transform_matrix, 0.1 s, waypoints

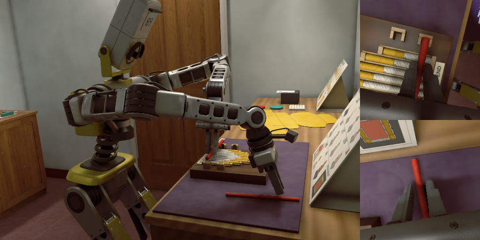R 631 -136 47, 34 5 -94, 14 -99 0, 21. L 384 12 84, 1 -34 -94, -100 -5 1, 11. Base. Camera 774 -1024 457, -42 88 -23, 90 42 -6
right matrix: 0.930 0.142 0.340 0.631 0.133 -0.990 0.050 -0.136 0.344 -0.001 -0.939 0.047; gripper: 0.021
left matrix: 0.045 -0.999 0.010 0.384 -0.941 -0.046 -0.336 0.012 0.336 0.005 -0.942 0.084; gripper: 0.011
base: 0.000 0.000 0.000

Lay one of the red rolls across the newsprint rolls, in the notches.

right matrix: 0.929 0.142 0.341 0.631 0.133 -0.990 0.050 -0.136 0.344 -0.001 -0.939 0.047
left matrix: 0.048 -0.999 0.011 0.383 -0.940 -0.049 -0.339 0.011 0.339 0.005 -0.941 0.082; gripper: 0.009
base: 0.000 0.000 -0.001
